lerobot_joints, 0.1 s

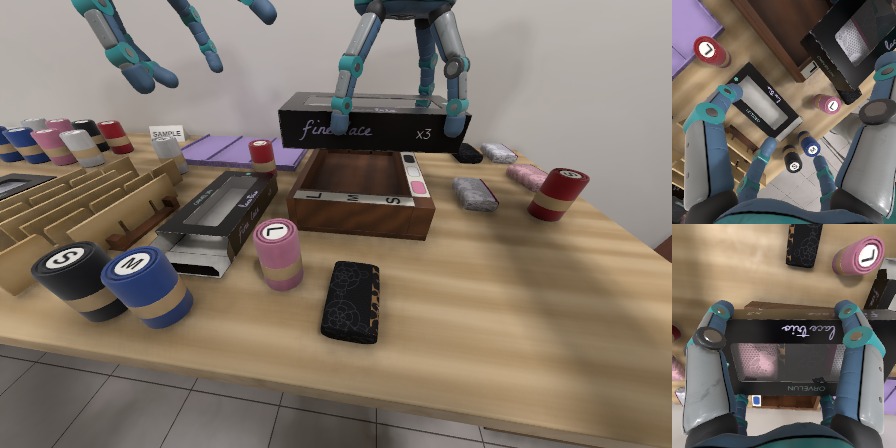R joints 103 35 -87 96 104 -78 35, 432 -44 161, 1 0 -100, 71 70 1, 126, tips 0 -72 122, 72 0 122, 0 72 122, -72 0 122. L joints 93 65 -77 112 -73 72 -25, 430 165 199, 3 -26 -97, -1 -97 26, 106, tips 0 98 106, 63 0 123, 0 -21 123, -63 0 123. Torso joints 411. Base. Camera 163 3 215, 78 3 -62, 4 -100 0
{"right_j1.pos": 103.2, "right_j2.pos": 34.7, "right_j3.pos": -87.4, "right_j4.pos": 95.7, "right_j5.pos": 103.7, "right_j6.pos": -77.6, "right_j7.pos": 34.9, "right_grip.pos": 100, "right_thumb_x.pos": 0.0, "right_thumb_y.pos": -72.0, "right_thumb_z.pos": 122.3, "right_index_x.pos": 72.4, "right_index_y.pos": 0.0, "right_index_z.pos": 122.0, "right_middle_x.pos": 0.0, "right_middle_y.pos": 72.3, "right_middle_z.pos": 122.0, "right_ring_x.pos": -72.4, "right_ring_y.pos": 0.0, "right_ring_z.pos": 122.1, "left_j1.pos": 92.7, "left_j2.pos": 64.9, "left_j3.pos": -77.4, "left_j4.pos": 112.3, "left_j5.pos": -72.8, "left_j6.pos": 71.7, "left_j7.pos": -25.0, "left_grip.pos": 84, "left_thumb_x.pos": 0.0, "left_thumb_y.pos": 98.4, "left_thumb_z.pos": 105.7, "left_index_x.pos": 62.9, "left_index_y.pos": 0.0, "left_index_z.pos": 123.2, "left_middle_x.pos": 0.0, "left_middle_y.pos": -21.1, "left_middle_z.pos": 123.0, "left_ring_x.pos": -62.8, "left_ring_y.pos": 0.0, "left_ring_z.pos": 123.4, "t1.pos": 410.6, "forward.pos": 0.0, "left.pos": 0.0, "turn_left.pos": 0.0}

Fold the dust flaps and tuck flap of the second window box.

{"right_j1.pos": 103.1, "right_j2.pos": 34.9, "right_j3.pos": -87.3, "right_j4.pos": 96.1, "right_j5.pos": 103.6, "right_j6.pos": -77.5, "right_j7.pos": 35.0, "right_grip.pos": 92, "right_thumb_x.pos": -1.0, "right_thumb_y.pos": -56.0, "right_thumb_z.pos": 126.3, "right_index_x.pos": 54.5, "right_index_y.pos": -3.0, "right_index_z.pos": 127.0, "right_middle_x.pos": -4.0, "right_middle_y.pos": 51.3, "right_middle_z.pos": 127.0, "right_ring_x.pos": -54.4, "right_ring_y.pos": -3.0, "right_ring_z.pos": 127.1, "left_j1.pos": 92.8, "left_j2.pos": 64.8, "left_j3.pos": -77.4, "left_j4.pos": 112.4, "left_j5.pos": -72.9, "left_j6.pos": 71.8, "left_j7.pos": -24.8, "left_grip.pos": 84, "left_thumb_x.pos": 0.0, "left_thumb_y.pos": 98.4, "left_thumb_z.pos": 105.7, "left_index_x.pos": 62.3, "left_index_y.pos": 0.0, "left_index_z.pos": 123.0, "left_middle_x.pos": 0.0, "left_middle_y.pos": -21.2, "left_middle_z.pos": 122.9, "left_ring_x.pos": -62.2, "left_ring_y.pos": 0.0, "left_ring_z.pos": 123.2, "t1.pos": 410.6, "forward.pos": -1.7, "left.pos": -6.2, "turn_left.pos": 7.3}
